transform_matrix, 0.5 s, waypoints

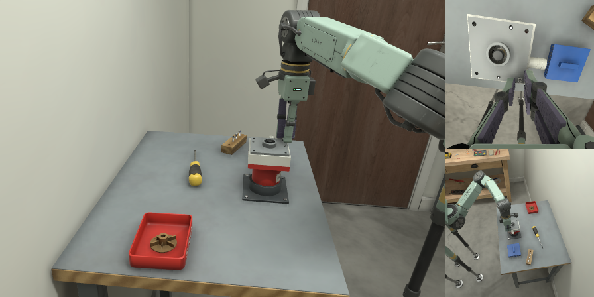R 579 -152 140, 0 0 -100, -5 -100 0, 15. Base. Camera 820 630 473, -10 -90 -43, -100 9 4
matrix: 0.999 -0.049 -0.003 0.579 -0.049 -0.999 0.003 -0.152 -0.003 -0.003 -1.000 0.140; gripper: 0.015
base: 0.000 0.000 0.000

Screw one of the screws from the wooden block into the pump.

matrix: 0.413 0.911 -0.004 0.583 0.911 -0.413 0.003 -0.158 0.001 -0.005 -1.000 0.140
